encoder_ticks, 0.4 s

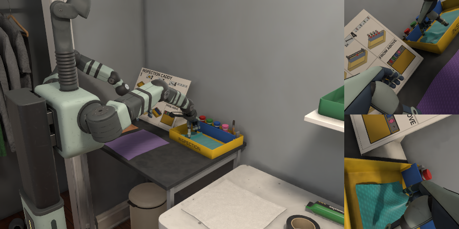R joints 103 -13 15 49 10 -21 -21, 675 -15 34, -2 -13 -99, 90 44 -8, 60, tips 13 -10 103, 13 89 104, 5 36 62, -8 34 56. L joints 121 50 40 109 28 13 -43, 543 228 81, 2 -14 -99, -99 14 -4, 65, tips 12 0 104, 18 -78 105, 3 -78 105, -11 -79 102. Torso joints 735. Base. Camera -388 -1096 757, 60 70 -38, 76 -65 0
3223,1895,2218,2601,2159,1814,1805,60,13,-10,103,13,89,104,5,36,62,-8,34,56,3429,2618,2507,3291,2371,2197,1559,65,12,0,104,18,-78,105,3,-78,105,-11,-79,102,735,0,0,2048

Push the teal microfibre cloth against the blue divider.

3203,1892,2214,2589,2160,1822,1807,61,12,-10,103,13,90,103,5,37,62,-8,34,56,3429,2618,2507,3291,2371,2197,1559,65,12,0,104,18,-78,105,3,-78,105,-11,-79,102,735,0,0,2048
